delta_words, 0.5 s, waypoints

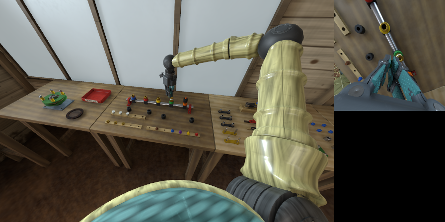R 18 501 719, -1 100 0, 81 1 58, 7. Head -22 43. Camera 666, 0 69 73, 100 0 0

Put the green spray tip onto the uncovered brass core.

R right 20 down 15 away 28 ccw 14
